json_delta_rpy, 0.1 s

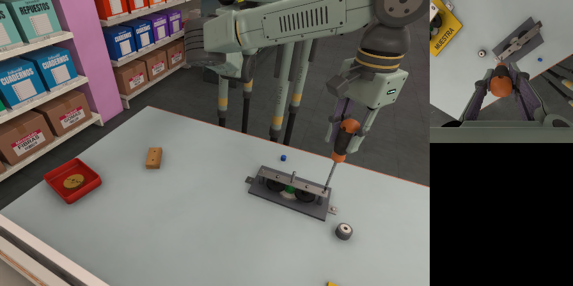R 533 426 215, 0 0 -100, -52 -85 0, 29. Base. Camera 1002 440 520, -64 -45 -63, -57 82 0

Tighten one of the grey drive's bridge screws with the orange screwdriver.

{"arm": {"position": {"x": -0.2, "y": 0.3, "z": 0.1}, "rotation": {"roll": 0.1, "pitch": 0.1, "yaw": 12.8}, "grip": 0.00}}
